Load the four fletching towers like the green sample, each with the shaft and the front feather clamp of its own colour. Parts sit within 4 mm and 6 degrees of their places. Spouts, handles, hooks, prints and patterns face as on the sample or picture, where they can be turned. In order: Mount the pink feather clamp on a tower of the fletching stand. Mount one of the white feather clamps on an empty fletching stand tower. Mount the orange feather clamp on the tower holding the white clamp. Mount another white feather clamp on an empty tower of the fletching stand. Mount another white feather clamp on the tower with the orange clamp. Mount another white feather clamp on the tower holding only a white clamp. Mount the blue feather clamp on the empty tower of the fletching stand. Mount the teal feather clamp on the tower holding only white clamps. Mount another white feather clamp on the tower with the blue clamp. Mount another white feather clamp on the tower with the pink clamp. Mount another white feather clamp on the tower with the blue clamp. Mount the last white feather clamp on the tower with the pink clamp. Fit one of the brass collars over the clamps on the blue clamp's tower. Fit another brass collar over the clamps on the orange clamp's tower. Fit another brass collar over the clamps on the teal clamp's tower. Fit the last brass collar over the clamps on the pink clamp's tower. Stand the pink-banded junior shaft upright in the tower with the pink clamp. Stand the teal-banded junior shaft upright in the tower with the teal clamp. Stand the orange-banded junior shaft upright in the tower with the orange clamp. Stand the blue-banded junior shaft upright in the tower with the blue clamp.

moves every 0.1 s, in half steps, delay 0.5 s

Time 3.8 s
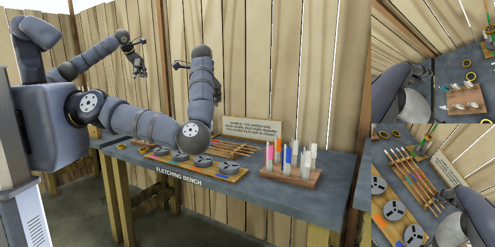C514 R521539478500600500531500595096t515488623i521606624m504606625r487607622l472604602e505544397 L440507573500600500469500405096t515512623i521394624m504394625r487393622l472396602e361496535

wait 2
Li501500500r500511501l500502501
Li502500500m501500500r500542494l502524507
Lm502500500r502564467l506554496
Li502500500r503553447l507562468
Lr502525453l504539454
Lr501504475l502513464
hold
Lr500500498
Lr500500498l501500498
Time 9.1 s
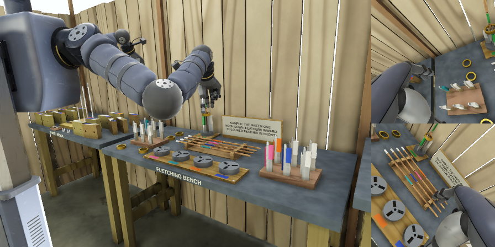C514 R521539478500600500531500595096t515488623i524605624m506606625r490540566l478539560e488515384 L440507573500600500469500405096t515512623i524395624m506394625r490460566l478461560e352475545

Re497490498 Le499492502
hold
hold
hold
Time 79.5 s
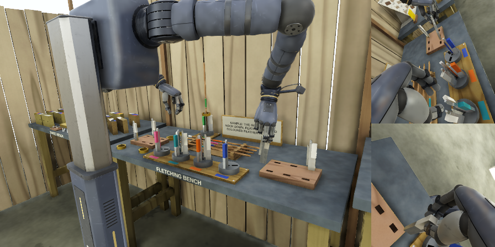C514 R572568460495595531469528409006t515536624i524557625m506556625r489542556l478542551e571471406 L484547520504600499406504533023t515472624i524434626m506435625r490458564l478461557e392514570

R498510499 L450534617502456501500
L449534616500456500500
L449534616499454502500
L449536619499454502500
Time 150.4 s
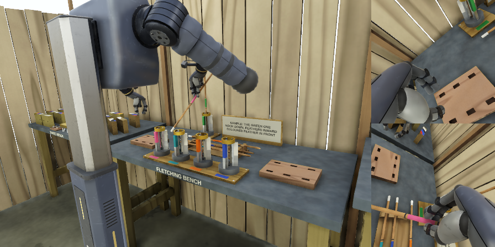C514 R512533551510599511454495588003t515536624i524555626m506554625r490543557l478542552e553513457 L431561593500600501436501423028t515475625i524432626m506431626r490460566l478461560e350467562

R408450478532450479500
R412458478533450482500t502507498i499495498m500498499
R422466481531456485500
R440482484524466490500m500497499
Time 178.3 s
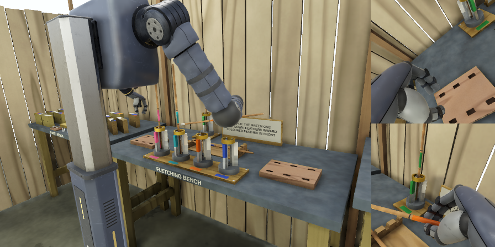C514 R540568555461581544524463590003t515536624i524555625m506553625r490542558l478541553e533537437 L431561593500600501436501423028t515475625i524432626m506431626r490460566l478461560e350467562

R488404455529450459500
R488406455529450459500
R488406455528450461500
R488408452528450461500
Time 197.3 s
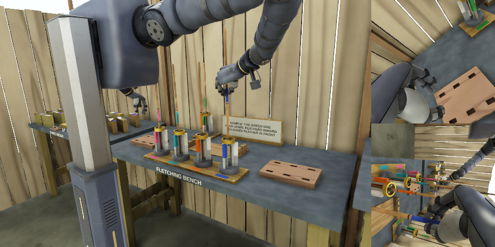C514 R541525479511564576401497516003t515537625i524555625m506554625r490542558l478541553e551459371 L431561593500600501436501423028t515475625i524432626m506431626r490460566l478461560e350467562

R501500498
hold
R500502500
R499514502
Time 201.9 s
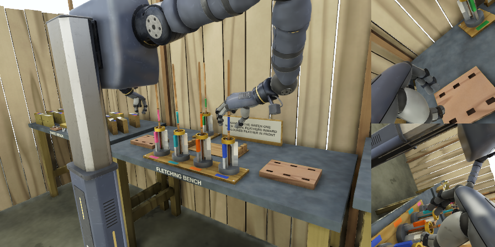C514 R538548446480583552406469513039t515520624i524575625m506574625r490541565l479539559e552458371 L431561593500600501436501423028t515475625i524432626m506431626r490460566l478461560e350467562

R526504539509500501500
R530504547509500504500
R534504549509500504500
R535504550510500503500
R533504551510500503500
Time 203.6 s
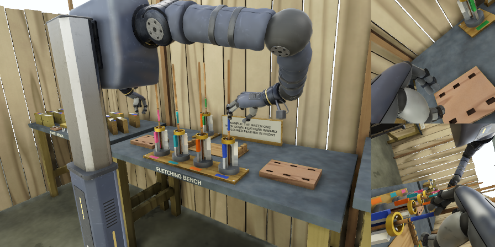C514 R550550472475574563408463507040t515519624i524575625m506574625r490540566l479539559e558484381 L431561593500600501436501423028t515475625i524432626m506431626r490460566l478461560e350467562

hold
hold
hold
R493500490502506501500
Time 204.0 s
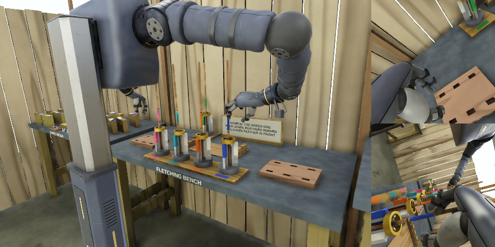C514 R549550474475574563408463507040t515519624i524575625m506574625r490540566l479539559e558485382 L431561593500600501436501423028t515475625i524432626m506431626r490460566l478461560e350467562

R484500481502514504500
R466500475504524505500
R450502477504530505500
R456502486502524504500
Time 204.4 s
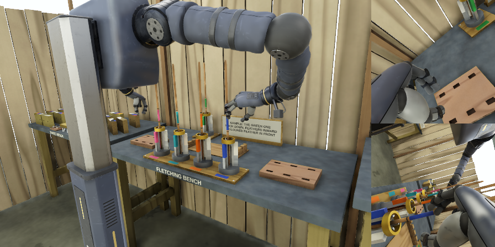C514 R549550474475574563407463507040t515519624i524575625m506574625r490540566l479539559e558486382 L431561593500600501436501423028t515475625i524432626m506431626r490460566l478461560e350467562

R474502496502514504500e489490485
R486500502502508501500e488506486
R488502503500508503500e486512485
R483500503500508503500e484512484
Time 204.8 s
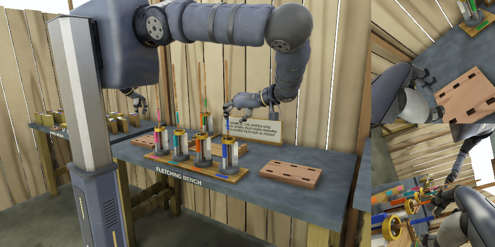C514 R546550472480572566409460515040t515519624i524575625m506574625r490540566l479539559e556480378 L431561593500600501436501423028t515475625i524432626m506431626r490460566l478461560e350467562

R484500501502508501500e485512487
R486500502502506501500e488510489
R488500503502506501500e490508490
R486500505502506501500e491502489
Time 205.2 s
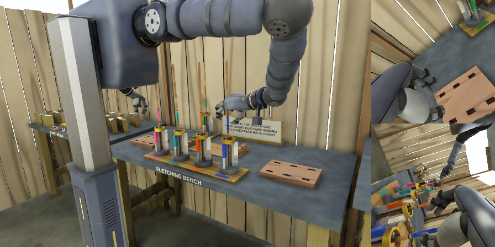C514 R540550470487571569413458526040t515519624i524575625m506574625r490540566l479539559e554476374 L431561593500600501436501423028t515475625i524432626m506431626r490460566l478461560e350467562

R485502504500508500500e491502491
R486500502502508501500e490504490
R484500501502506501500e488506489
R479500509500510503500e481520486
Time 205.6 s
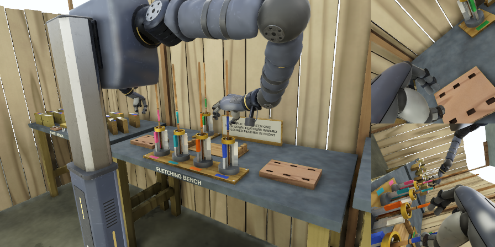C514 R536550471490570570415457531040t515519624i524575625m506574625r490540566l479539559e551478371 L431561593500600501436501423028t515475625i524432626m506431626r490460566l478461560e350467562

R462502525502520504500e462544475
R456502537504526505500e450564474
R463500545504526505500e458566487
R474498546502520504500e471558499
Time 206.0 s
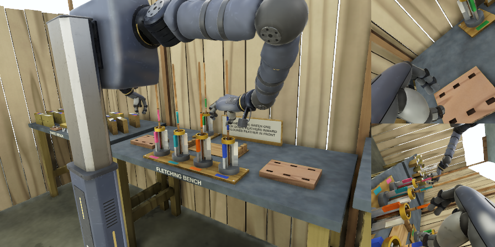C514 R534550472493570571417456535040t515519624i524575625m506574625r490540566l479539559e549479369 L431561593500600501436501423028t515475625i524432626m506431626r490460566l478461560e350467562

R482500546502516504500e480554508
R485500541503514502500e486546512
R488500533502508501500e495534514
R491500526500504500500
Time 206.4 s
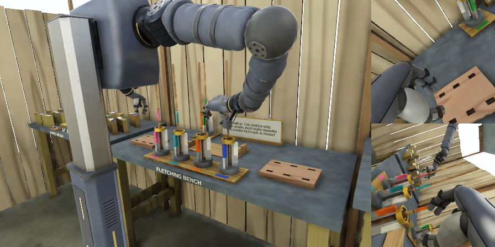C514 R527551476501569573423453544040t515519624i524575625m506574625r490540566l479539559e542487365 L431561593500600501436501423028t515475625i524432626m506431626r490460566l478461560e350467562

R495500521
R496500516
R499500512
R498500506
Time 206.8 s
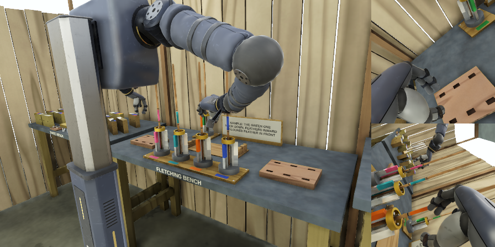C514 R523550486509567573431451553040t515519624i524575625m506574625r490540566l479539559e537499366 L431561593500600501436501423028t515475625i524432626m506431626r490460566l478461560e350467562

R496500505
R494500505
R495500506
R496500505
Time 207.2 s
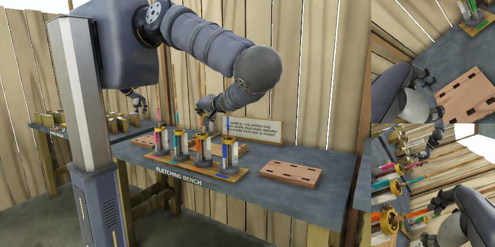C514 R522550491510567573432451555040t515519624i524575625m506574625r490540566l479539559e539502369 L431561593500600501436501423028t515475625i524432626m506431626r490460566l478461560e350467562

R498500503
R498500503
hold
hold
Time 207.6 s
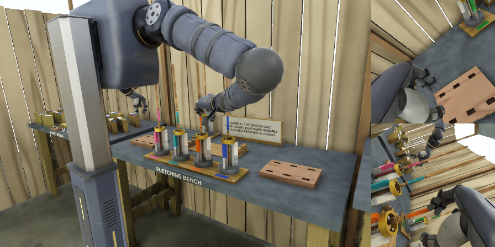C514 R521550492510567573432451554040t515519624i524575625m506574625r490540566l479539559e540503371 L431561593500600501436501423028t515475625i524432626m506431626r490460566l478461560e350467562

hold
R497500490
R490500483
R472498480
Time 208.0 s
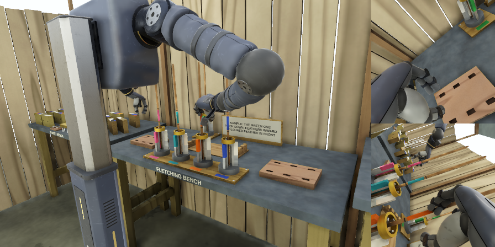C514 R520551493510567573432451554040t515519624i524575625m506574625r490540566l479539559e540503371 L431561593500600501436501423028t515475625i524432626m506431626r490460566l478461560e350467562

R456498486
R442500505
R431500524
R430498536502500501500
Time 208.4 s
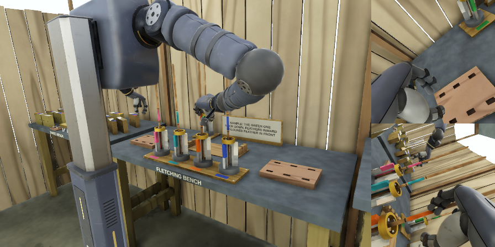C514 R520551492510567573432451554040t515519624i524575625m506574625r490540566l479539559e540503371 L431561594500600501436501423028t515475625i524432626m506431626r490460566l478461560e350467562

R437498536e543524563
R438498534e538528567
R434500536e529538575
R430502543e524548589
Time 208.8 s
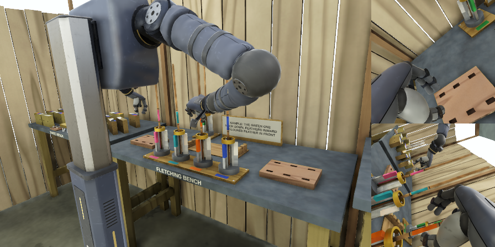C514 R510551491510567573432451554040t515519624i524575625m506574625r490540566l479539559e538503369 L431561593500600501436501423028t515475625i524432626m506431626r490460566l478461560e350467562

R437500543e520544591
R450500543e515534585
R459500540e511526577
R466500537e509522576
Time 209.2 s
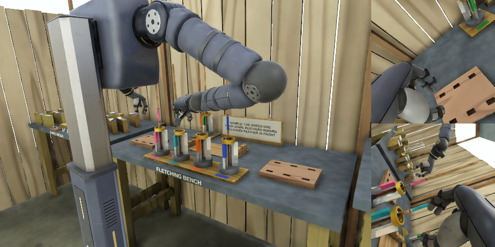C514 R496550499510567574432450554040t515519624i524575625m506574625r490540566l479539559e546509382 L431561594500600501436501423028t515475625i524432626m506431626r490460566l478461560e350467562

R469500537e508518575
R470500538
R469498539
R469500539e497512569
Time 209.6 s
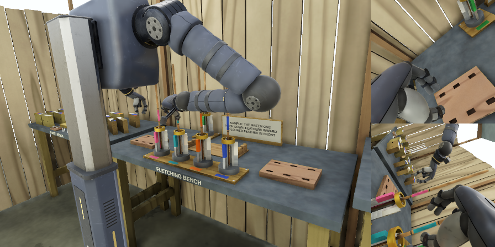C514 R484550509510567574432450554040t515519624i524575625m506574625r490540566l479539559e550518400 L431561594500600501436501423028t515475625i524432626m506431626r490460566l478461560e350467562

R470498538e497508572
R473498537e491510560
R475500534e486512547
R481500530e486510539
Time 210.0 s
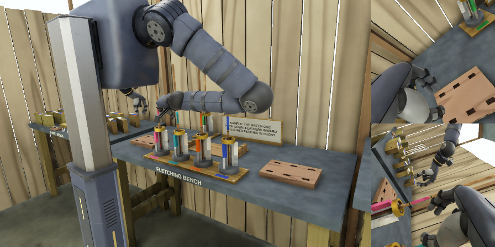C514 R477550517510567574432450554040t515519624i524575625m506574625r490540566l479539559e551523416 L431561593500600501436501423028t515475625i524432626m506431626r490460566l478461560e350467562

R487498525
R494498523
R499498519e503490530
R500500517e508486530
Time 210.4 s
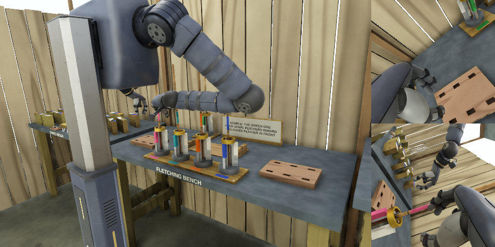C514 R471550525510567574432450554040t515519624i524575625m506574625r490540566l479539559e550525429 L431561593500600501436501423028t515475625i524432626m506431626r490460566l478461560e350467562

R499500514
R499500509
R498500506
R498500506
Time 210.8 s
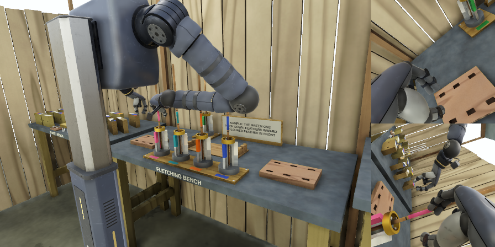C514 R469550530510567574432450554040t515519624i524575625m506574625r490540566l479539559e548527437 L431561593500600501436501423028t515475625i524432626m506431626r490460566l478461560e350467562

R498500506
R499500504
R499500504
R498500503
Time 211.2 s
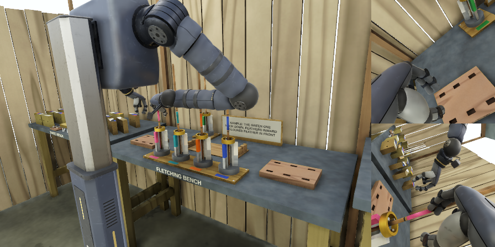C514 R468550533510567574432450554040t515519624i524575625m506574625r490540566l479539559e549525441 L431561594500600501436501423028t515475625i524432626m506431626r490460566l478461560e350467562

hold
hold
R500500500
hold
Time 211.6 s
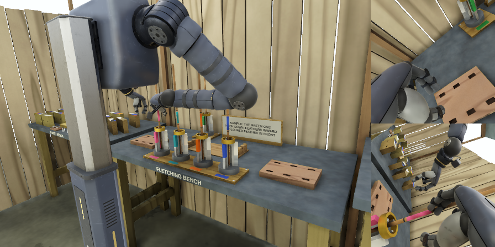C514 R468550534510567574432450554040t515519624i524575625m506574625r490540566l479539559e548525443 L431561593500600501436501423028t515475625i524432626m506431626r490460566l478461560e350467562

hold
R498498489500498500500
R498498472500496500500
R498496442500490500500
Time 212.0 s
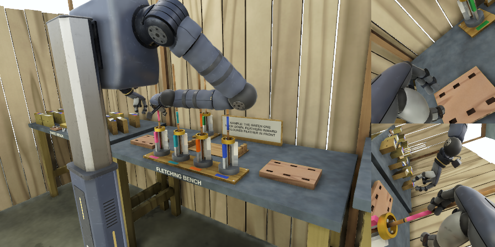C514 R468550535510567574432450554040t515519624i524575625m506574625r490540566l479539559e548525443 L431561593500600501436501423028t515475625i524432626m506431626r490460566l478461560e350467562

R498494414500484500500
R499492396500478500500
R500490394500476500500
R501490420500482500500e523470430
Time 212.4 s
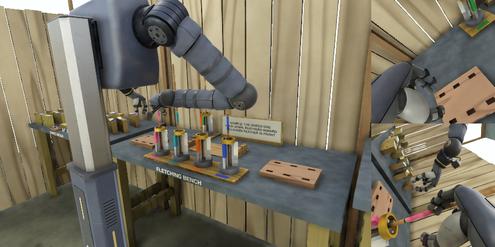C514 R468550533509567574432450553040t515519624i524575625m506574625r490540566l479539559e548525443 L431561594500600501436501423028t515475625i524432626m506431626r490460566l478461560e350467562

R499494450500488500500e511482454
R499498477e504490478
Re502496494
hold
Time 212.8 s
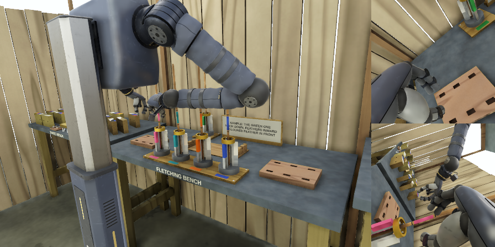C514 R467549515500567574426450544040t515519624i524575625m506574625r490540566l479539559e554521431 L431561593500600501436501423028t515475625i524432626m506431626r490460566l478461560e350467562

hold
R501500506500502500500
R501502516498504499500
R504504532498508499500
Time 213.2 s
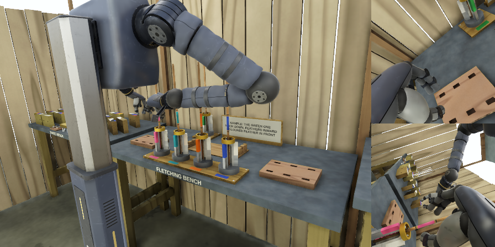C514 R467547505494567574422450539040t515519624i524575625m506574625r490540566l479539559e557517420 L431561593500600501436501423028t515475625i524432626m506431626r490460566l478461560e350467562

R506506546500512500500
R508508557500514500500
R508508560500516500500e481522540
R509508563500516500500e478522541
